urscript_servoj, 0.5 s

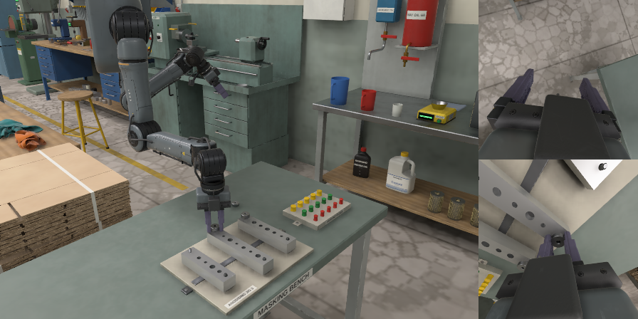R joints -2 3 56 95 31 -98 12, 206 -602 884, 0 1 -100, -99 16 0, 25. L joints -9 -5 4 135 -45 -92 38, 429 203 1084, 56 0 -83, 0 -100 0, 94. Torso joints 577. Base. Camera 11 -1596 1526, 24 89 -39, 96 -27 -2
servoj([-0.0399, 0.0544, 0.9842, 1.6625, 0.5424, -1.7128, 0.2121]) # right
rq_move(186) # right
servoj([-0.1616, -0.0957, 0.0729, 2.3608, -0.7845, -1.6030, 0.6677]) # left
rq_move(0) # left
set_torso([0.577])
set_base([0.000, 0.000, 0.0000])

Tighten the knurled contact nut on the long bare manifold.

servoj([-0.0577, 0.1623, 0.8297, 1.5671, 1.0856, -1.7477, 0.9822]) # right
rq_move(255) # right
servoj([-0.1617, -0.0939, 0.0702, 2.3607, -0.7849, -1.6031, 0.6716]) # left
set_base([0.000, 0.000, -0.0003])
